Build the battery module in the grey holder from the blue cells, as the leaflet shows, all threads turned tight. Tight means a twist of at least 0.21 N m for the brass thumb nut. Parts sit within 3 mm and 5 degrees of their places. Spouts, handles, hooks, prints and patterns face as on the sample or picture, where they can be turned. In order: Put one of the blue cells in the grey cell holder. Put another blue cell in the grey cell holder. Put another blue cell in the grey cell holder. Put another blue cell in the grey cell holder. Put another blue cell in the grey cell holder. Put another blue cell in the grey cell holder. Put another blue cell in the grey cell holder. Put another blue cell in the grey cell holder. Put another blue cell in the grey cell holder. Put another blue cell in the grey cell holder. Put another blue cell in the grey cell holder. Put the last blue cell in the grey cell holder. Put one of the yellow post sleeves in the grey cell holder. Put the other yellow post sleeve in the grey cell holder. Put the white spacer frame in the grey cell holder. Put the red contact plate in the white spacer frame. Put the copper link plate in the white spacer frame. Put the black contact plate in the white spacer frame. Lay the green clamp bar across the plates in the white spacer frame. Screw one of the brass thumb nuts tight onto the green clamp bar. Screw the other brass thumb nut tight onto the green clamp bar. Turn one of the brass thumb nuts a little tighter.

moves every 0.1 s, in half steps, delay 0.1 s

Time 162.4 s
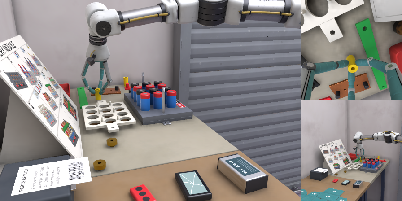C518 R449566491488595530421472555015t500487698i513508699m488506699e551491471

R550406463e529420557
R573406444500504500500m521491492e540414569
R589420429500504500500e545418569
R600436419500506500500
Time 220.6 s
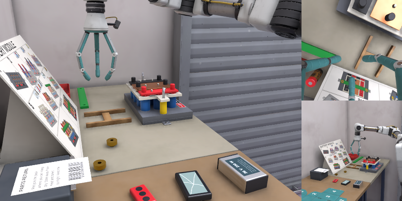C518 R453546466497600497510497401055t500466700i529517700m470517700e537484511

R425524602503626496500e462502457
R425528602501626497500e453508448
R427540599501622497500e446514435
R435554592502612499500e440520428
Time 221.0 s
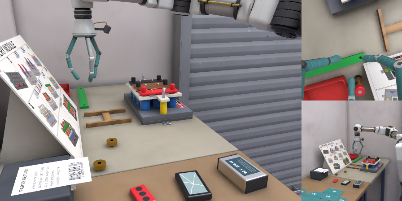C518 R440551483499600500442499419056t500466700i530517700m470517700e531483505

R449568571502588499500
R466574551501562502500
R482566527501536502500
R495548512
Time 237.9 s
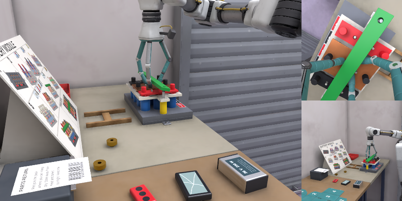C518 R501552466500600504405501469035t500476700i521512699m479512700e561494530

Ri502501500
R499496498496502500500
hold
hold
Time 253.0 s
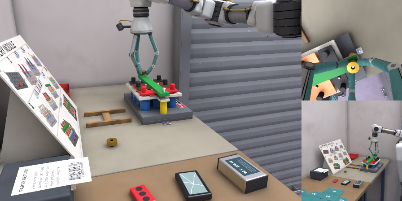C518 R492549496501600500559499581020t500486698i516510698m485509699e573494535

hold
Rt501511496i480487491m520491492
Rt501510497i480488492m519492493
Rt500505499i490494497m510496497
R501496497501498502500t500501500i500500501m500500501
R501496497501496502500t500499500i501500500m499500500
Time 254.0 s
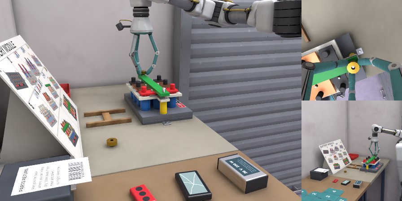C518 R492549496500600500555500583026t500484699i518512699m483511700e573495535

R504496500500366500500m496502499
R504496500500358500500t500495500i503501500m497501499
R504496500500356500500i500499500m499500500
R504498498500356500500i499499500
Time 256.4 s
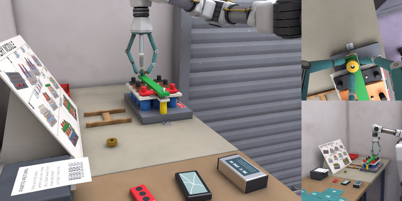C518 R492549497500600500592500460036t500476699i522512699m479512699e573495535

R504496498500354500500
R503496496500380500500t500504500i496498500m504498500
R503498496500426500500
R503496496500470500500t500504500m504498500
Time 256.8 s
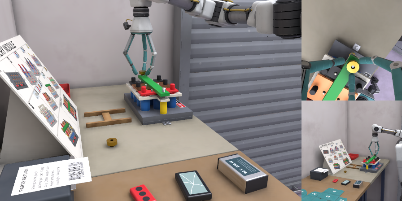C518 R492549496500600500592500539035t500477699i521512699m479512699e573495535

R502496499t500504500i501500500m504498500
R502496499500526500500t500499500i499499500m501499500
R502498499501568502500t500503499i493496498m506496498
R502498499501608502500t500508497i486492495m513492495
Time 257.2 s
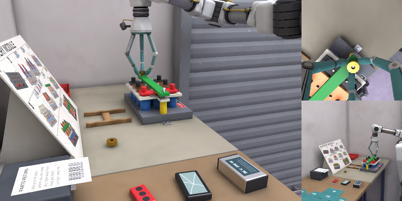C518 R492549496500600500587500549027t500482699i519511699m483510700e573495535

R503498501501632502500t500515495i479489492m520488492
R502496499500640500500m519489492
R502496499500644500500
R504496500500646500500i479491493m517490493
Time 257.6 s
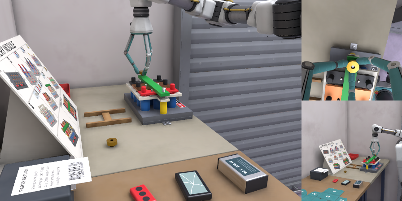C518 R492549497500600500600500493021t500485697i518508698m486508699e573494535

R504496500501646502500i479492493
R504496500501646502500
R505496497500644500500
R505496497500646500500
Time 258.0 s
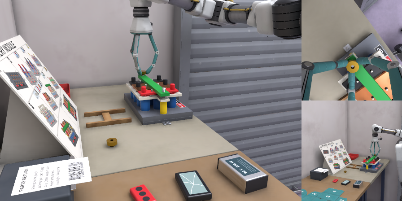C518 R492549497500600501553501415021t500485697i518507698m486508698e574494535

R505496497500646500500
R504496495500646500500e499508503
R504496495499644503500
R503496494499644503500
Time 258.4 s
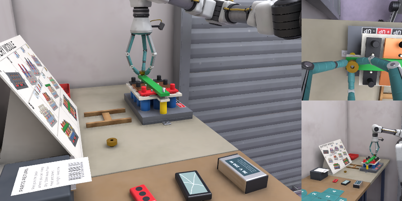C518 R492549497500600501472501404021t500484698i517507698m485507698e574494535

R503496494501646502500
R503496494500646500500
R503496494500646500500t500512496i481494493m518492493
R503496492498646501500
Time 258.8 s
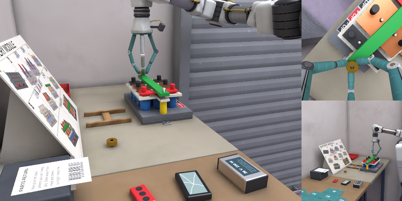C518 R492549497500600501410500457021t500484698i517507698m485507698e574494535

R501496493498646501500
R501496493499644503500i482492494m520492493
R499496494501644502500
R499496494501644502500
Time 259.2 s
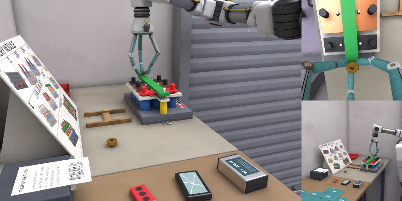C518 R492549497500600500408500539021t500485697i516508698m484507698e574494535

R499496494498646501500
R497496495498646501500
R498496496499646503500
R498496496501646502500i482490493
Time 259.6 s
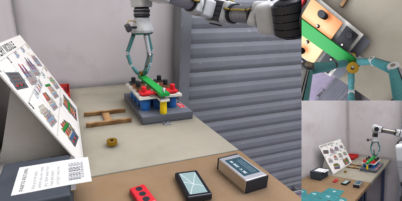C518 R492549496500600500467500595021t500485697i516509698m484508699e574493535

R498496496501646502500
R499496498500620500500
R499496498498576501500e496508502
hold
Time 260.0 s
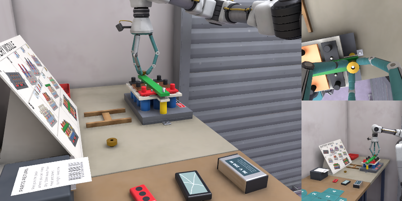C518 R492549496500600501547499589021t500486697i517508699m485509699e574493535

hold
hold
hold
R501496497501498502500t500507498i485493495m515493495
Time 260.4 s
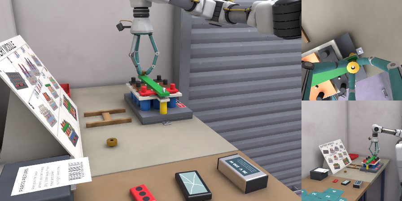C518 R492549496500600500560500580021t500486697i517508699m485509699e574494535

R501496497501496502500t500502499i495498498m505497498
Rt500499500i501500500m499500500
R501496497500488500500t500499500i501500500m499500500
R502496499500450500500t500498500i501500500m499501500
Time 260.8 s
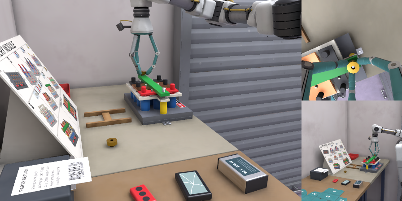C518 R492549496500600500558500581024t500485697i519509699m484510699e574494535

R504498498500406500500t500497500i502501500m499501500
R504498498500374500500m499501500
R504498498500360500500
R504496498500356500500
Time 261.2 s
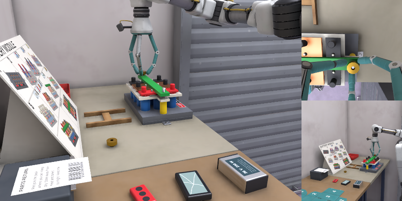C518 R492549496500600500510500600029t500482697i520510699m482511699e574494535

R504496500500356500500
R504496500500356500500
R504498500500356500500
R503498501502356499500
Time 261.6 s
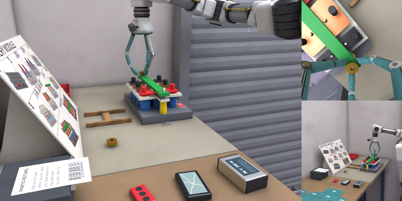C518 R492549496500600500433500574029t500481697i521510699m481511699e574493535

R503496501502356499500
R502496499500354500500e496508502
R502496499500354500500t500498501m499501500
R502496499500356500500
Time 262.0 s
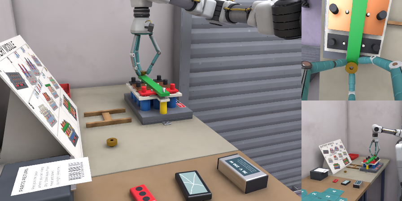C518 R492549496500600500400500499030t500481697i521510699m481511699e574493535

R503498501500356500500
R502498499502356499500t500499500i500501500m499500500
R502498499502354499500t500498501m499500500
R502496499500354500500t500497501
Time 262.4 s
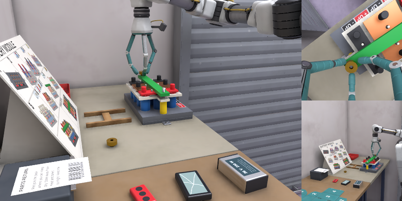C518 R492549497500600500433500425032t500479698i521511699m480512699e574494535

R502496499500356500500i500501500
R502496499500356500500
R502498499500356500500
R501498497500356500500
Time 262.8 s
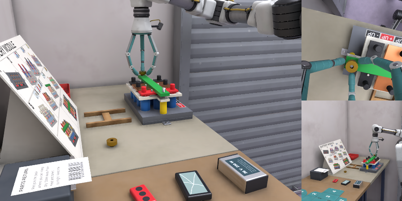C518 R492549497500600500511500401034t500476699i521512699m480512699e574494535

R501498497500356500500t500499500
R501496497500354500500
R501496497500354500500e494508501
R503496496500356500500
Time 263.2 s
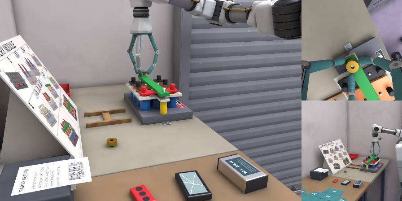C518 R492549497500600500581500442035t500476699i521512699m480512699e574494535

R503496496500356500500
R503496496500356500500
R503498496500362500500t500502500i499499500m502499500
R503498496501402502500t500504500i497498500m504498500
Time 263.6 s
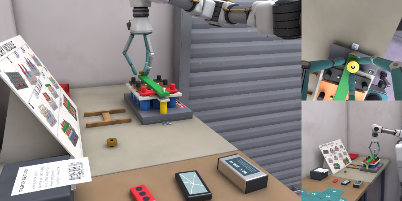C518 R492549496500600500598500521035t500475699i521512699m480512699e573494535

hold
R504496498501484502500t500504500i497498500m504498500
R502496499500506500500t500504500i501501500m503498500
R502496499500548500500t500499500i499500500m501499500
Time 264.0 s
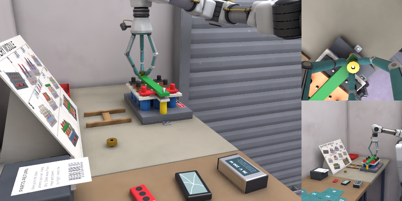C518 R492549496500600500586500551027t500480699i519510699m483510699e573494535

R502496499500590500500t500503499i494497498m506496498
R502498499500622500500t500508497i486492496m513492495
R503498501500636500500t500515495i479488492m521488491
R502498499500642500500
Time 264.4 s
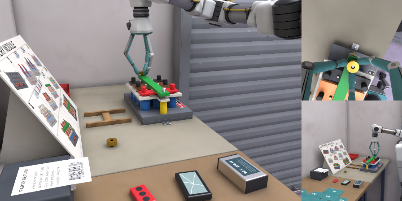C518 R492549497500600500600500503022t500484698i518508699m486509699e573494535

R503496501501646502500i479491492
R504496500501646502500i479492493m517489493
R504496500501646502500e501502502
R504496498500646500500i479493493
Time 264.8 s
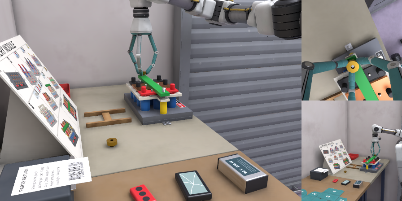C518 R492549497500600500569500428021t500485698i517507698m486508698e574494535

R505496497500646500500
R505496497500646500500
R505496497500644500500
R504496495501644502500
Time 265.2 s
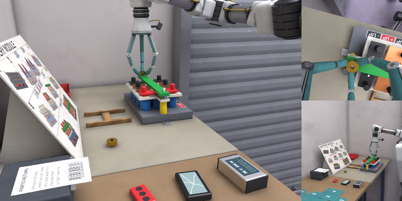C518 R492549497500600501492501400021t500484698i517508698m485507698e574494535

R504496495501646502500m519492493
R503496494499646503500e499506503
R503496494498646501500
R503496494498644501500
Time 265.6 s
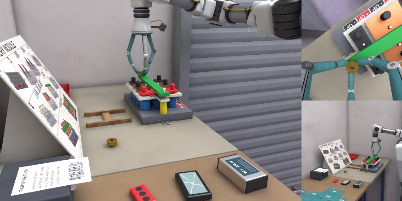C518 R492549497500600501420500440021t500484698i516508698m485507698e574494535

R503496492500644500500
R503496492500646500500
R501496493501646502500
R501496493501646502500i482491493m521492492
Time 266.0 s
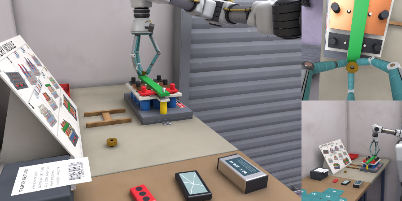C518 R492549497500600500402500519021t500484698i516509698m485507699e574494535

R501496493501644502500
R499496494499644503500
R499496494499646503500
R497496495499646503500
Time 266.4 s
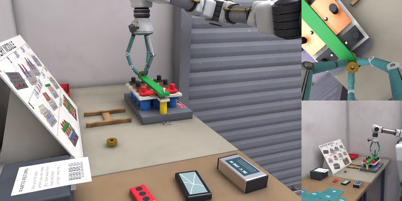C518 R492549497500600501449499586021t500485698i516509698m485507699e574494535

R497496495498646501500
R498496496498646501500
R498496496500638500500e498504501
R499496498501598502500
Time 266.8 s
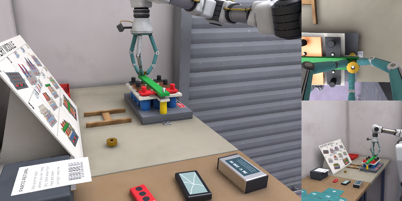C518 R492550496500600500530500595020t500485697i516509699m485508699e574493535

R499496498501554502500
hold
hold
hold
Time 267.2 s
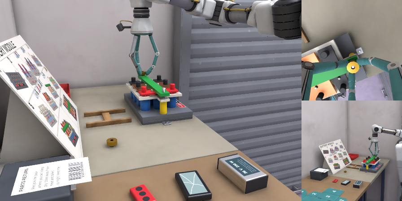C518 R492550496500600500560500580020t500485697i517509699m486509699e574494535

hold
R501496497500498500500t500505499i490495497m510495497
R501496497500496500500t500501500i500500501m500500501
R501496497500494500500t500499500i501500500m499500500
R502498499500488500500t500498500i501501500m499501500
R502498499500450500500t500497500i501501499m499501499
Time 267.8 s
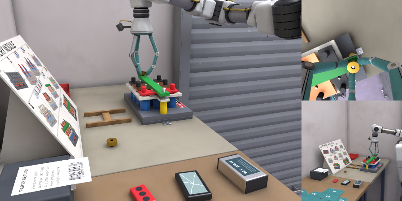C518 R492549496500600500559500581024t500485698i518510700m484510700e573494535

R502498499500406500500t500497500i502501500m498501500
R504496498500374500500m498501500
R504496498500360500500i501500500m500501499
R504496500500358500500
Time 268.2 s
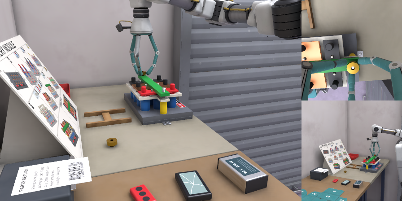C518 R492549496500600500520500598029t500481698i520511699m481511699e573494535

R504498500500356500500t500498501m499501500e501504502
R504498500500356500500
R504496498500354500500
R504496498500354500500t500498500i501501500m499500500
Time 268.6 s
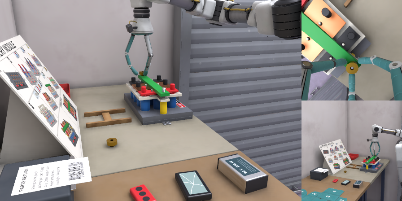C518 R492550496500600500441499581031t500480698i520511699m480512699e574494535

R504496500499356498500t500497500
R503498501499356498500t500497501
R503498501502356499500
R502498499500354500500
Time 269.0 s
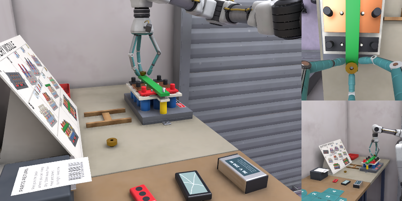C518 R492549496500600500401500510034t500477699i521512699m480512699e574494535

R502496499500354500500
R502496499500356500500e496504500
R502496499500356500500
R502496499500356500500
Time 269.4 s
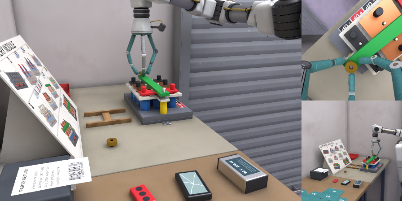C518 R492550497500600500426500433035t500476700i521512699m480512699e574493535

R502498499500354500500
R502498499500354500500i500501501
R501498497500354500500
R501496497500356500500
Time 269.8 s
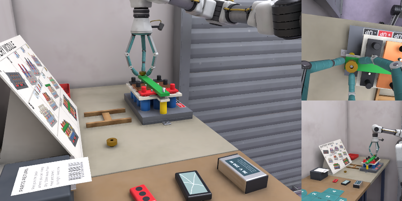C518 R492550497500600500501500400035t500476700i521512699m480512699e574494535

R501496497500356500500
R501496497500356500500
R501496497500354500500e496508502
R501498497500354500500
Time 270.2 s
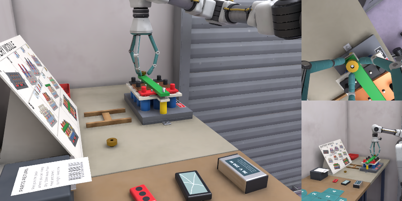C518 R492549497500600500575500434035t500476700i521513700m480512699e574494535

R503498496500354500500
R503498496500356500500
R505496497500364500500t500503500i497498500m501499501
R504496498500404500500t500505500i495497500m503498501
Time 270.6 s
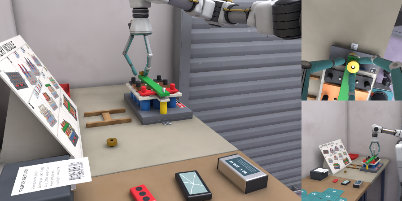C518 R492550496501600500599499512035t500476700i521513700m480512699e573494535

Rt500505500i495497500
Rt500505500i499499500m505497500
R501496497501506502500t500502499i495497498m504498498
R501496497501546502500t500507497i489493495m510494496
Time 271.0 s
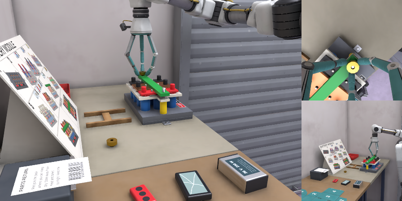C518 R492549496500600500586499551027t500482700i518511700m483510700e573494535

R502498499499590503500t500511496i481489493m517490493
R502496499498622501500t500513495i478488491m520488492
R502496499498638501500
R502496499500642500500i478491492
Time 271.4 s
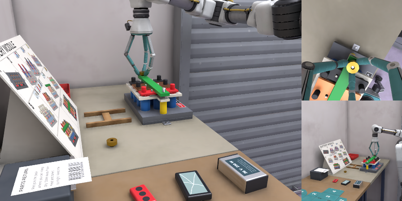C518 R492550497500600500599500514021t500485698i517508699m485509699e574494535

R504496498500644500500m518488492
R504496498500646500500
R504496498500646500500i478492492e499506503
R504496495501646502500
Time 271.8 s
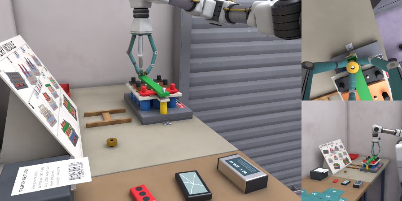C518 R492550497500600500577500436021t500485698i517508699m485509699e574493535

R504496495501646502500
R504496495500646500500
R503496496500646500500i478494493m518489493
R503496496500644500500
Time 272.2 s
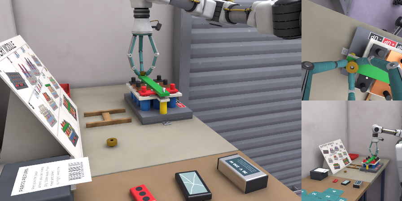C518 R492550497500600500503500400021t500484698i516507699m485508699e574494535

R502496495500644500500
R502496495501644502500
R502496495501646502500
R502496495501646502500
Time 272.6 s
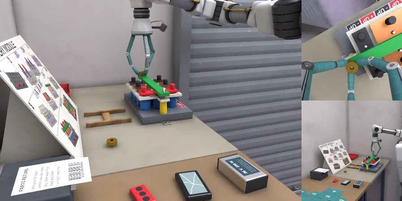C518 R492550497500600500428501431021t500484698i515508699m484507699e574494535

R502496495499646503500i482493493m521492492
R503496496498646501500e498504501
R501496497498646501500
R500496496500646500500
